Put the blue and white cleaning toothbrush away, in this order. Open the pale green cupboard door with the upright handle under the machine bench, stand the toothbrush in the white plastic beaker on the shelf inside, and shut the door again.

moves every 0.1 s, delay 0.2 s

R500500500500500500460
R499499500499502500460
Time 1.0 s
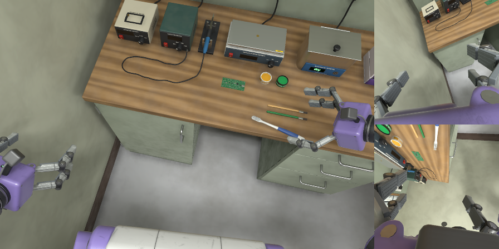C568 R575674327430559541452504413128e629695240 L414660301512564575593518469128e381632175

R497498500498504499460
R494497500497508498500
R491495501495512498500
R489494501494515498460
R488493501493516498460
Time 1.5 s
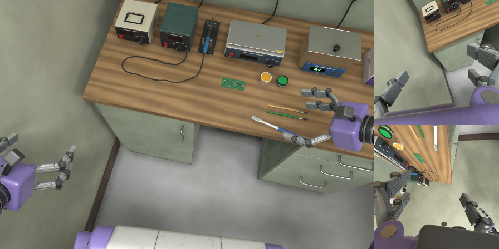C568 R572672327437563546441501419099e630690239 L414660301512564576593518469128e381632175

R488494500493516498473
R489494500493517498500
R489495499494517499500
R489495498494517500500
R490496497494517501500
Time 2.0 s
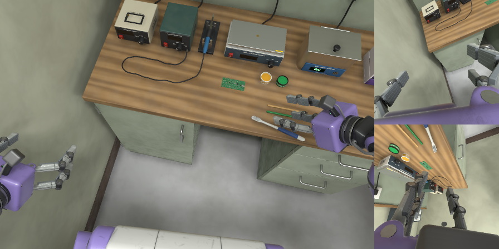C568 R566669327456571555419494442052e632676238 L414660301512564575593518469128e382632175

R491497498494517502500
R492498498494517502500
R493498498494517503500
R493499498495517503500
R493500498495517504500
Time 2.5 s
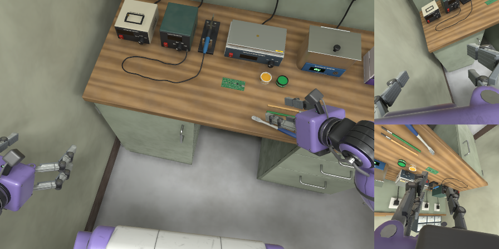C568 R561668326472577558405486473052e630668244 L414660301512564575593518469128e382632175

R494500499495517504500
R495501500495517505500
R496501500496517505500
R496502500496517505500
R497503501496517506500
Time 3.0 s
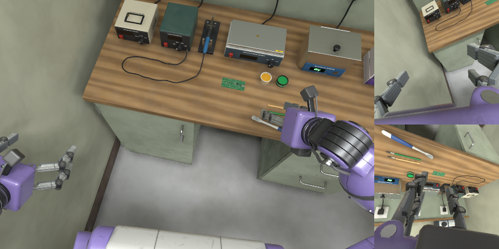C568 R558668326485580558403477507052e626665252 L414660301512564576593518469128e382632175

R497504502496517506500
R498504503496517506500
R498505504497517507500
R499506504497517507500e496495506
R500507505498517507500e498491501
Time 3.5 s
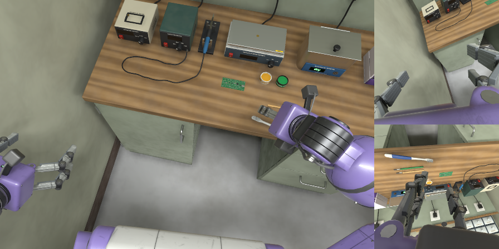C568 R557670327494583556414467540052e623665259 L414660301512564575593518469128e381632175

R500507506498516507500e497494503
R500508506498516507500
R501510507498517507500
R502509507498517507500
R502510507498516508500
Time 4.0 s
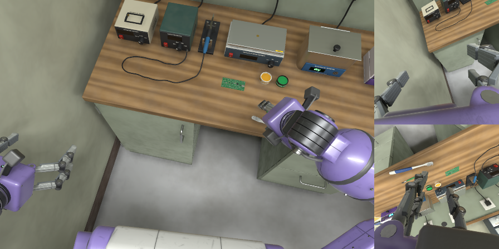C568 R557675330500585553437459566052e621663262 L414660301512564575593518469128e381632175

R502512508498516508500
R502513509498517507500e498501504
R503513509497517507500e499495501
R503513508497516507500e498497502
R503514508497516507500
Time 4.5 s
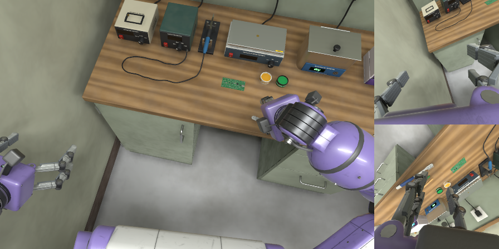C568 R558681335504587549467455583052e620664265 L414660302512564576593518469128e381632175

R503516508496516507500
R503516509496516507500
R503516508495516507500
R503517507493516507500
R503518506492515506500
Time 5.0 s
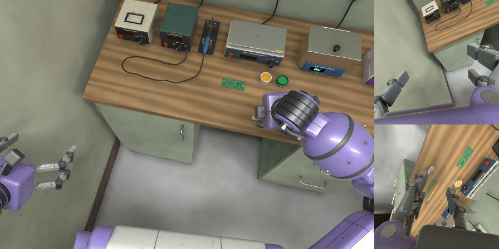C568 R560689340506591540501460592052e618667268 L414660301512564575593518469128e381632175

R503519505491514506500e494503508
R502519505489513506500e496496505
R502519504489513506500e495498506
R502520504489512506500
R502522503488511505500e494506508
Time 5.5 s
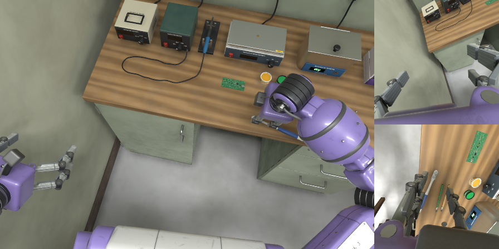C568 R561700342503598521530479593052e614668272 L414660301512564576593518469128e381632175

R502518502490509504500e496500505
R501511501494506503500e498497502
R501505501497503502500e499499501
R501502500e500499500
R500501500
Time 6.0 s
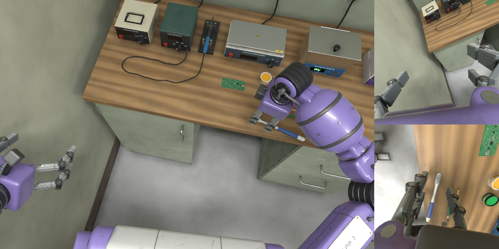C568 R562708344497600506545496589052e612669275 L414660301512564576593518469128e381632175

hold
R499500500500500500479
R499501500
R499503501
R499505501
R499505501
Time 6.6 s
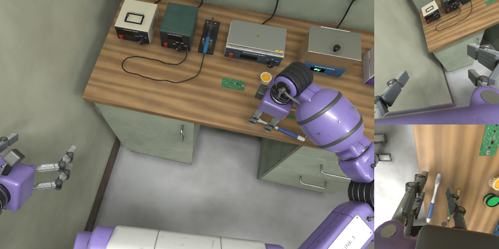C568 R562709344497600505545497589044e612669275 L414660301512564575593518469128e381632175

R499505501
R499505501500501500500
R499505500
R499505500
R499505501
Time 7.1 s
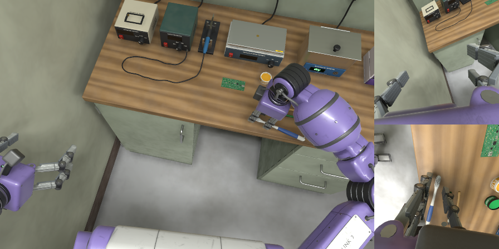C568 R562711344497600505545497589031e612671275 L414660301512564575593518469128e381632175

R499504501
R499504501
R499505501
R500505501
R500504500
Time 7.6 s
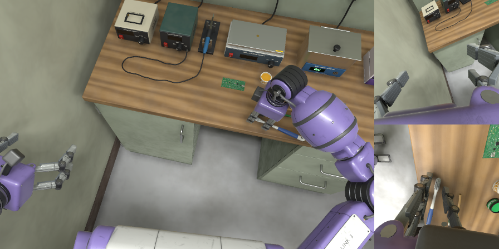C568 R561714345497600505545497589031e612672276 L414660301512564576593518469128e381632175

R500504500
R500505500
R500500500
hold
hold
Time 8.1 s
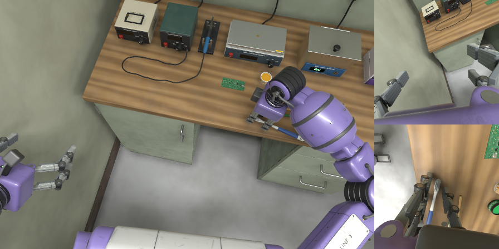C568 R561715345497600505545497589030e612672276 L414660301512564576593518469128e381632175

hold
hold
hold
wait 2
R500500500501501500469
hold
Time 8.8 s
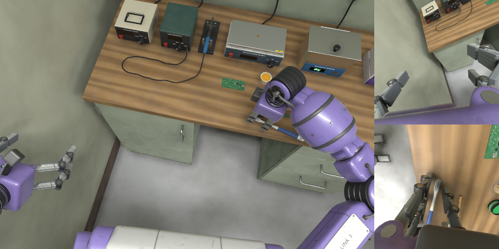C568 R561715345497600505545497589031e612672276 L414660301512564576593518469128e381632175

R500500500500500500500
hold
hold
hold
hold
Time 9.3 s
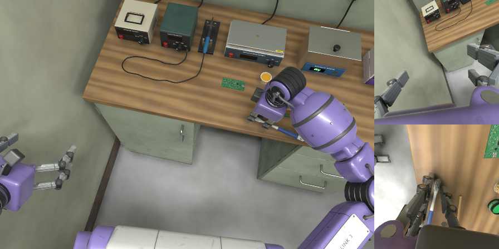C568 R561715345497600506546496589010e612672276 L414660301512564575593518469128e381632175

hold
hold
R500495500
R500487500
R500478500
R500473500
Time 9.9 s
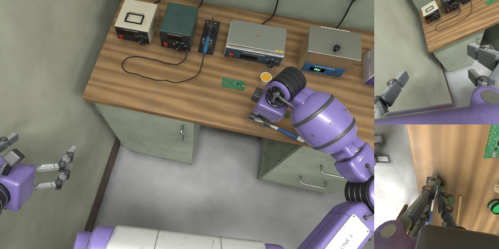C568 R561713345497600506546496589009e612671276 L414660301512564575593518469128e381632175

R500482500
hold
R500501500
hold
R499500499 L499500500500500500460
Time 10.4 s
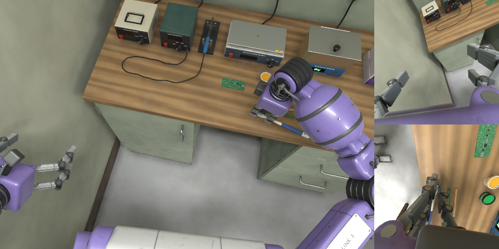C568 R561705345497600506546496589009e611668277 L414660301512564575593518469128e381632175

R497500494502498500500 L495503503499501498460e488512506
R494500487504496501500 L491507506498502495460e477525514
R489501477506494502500 L486516509498504492500e469541519
R485502469509492503500 L483526511498505490500e468554521
R483508466511490503500 L486537511500505488460e476558515
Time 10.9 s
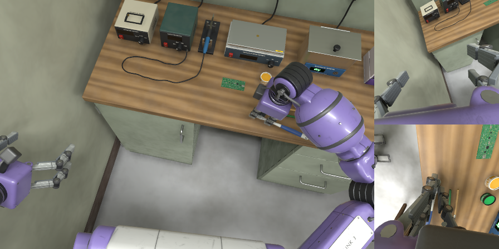C568 R559705341496599510542493590009e615669272 L411662303518565574593513466127e373643181

R482516466511489504500 L492546509502504488460e488552503
R482526471511489505500 L500551506504503490468
R483535477510490506500 L506554503506502492500
R502495503499501500500 L500499501500500500500
hold
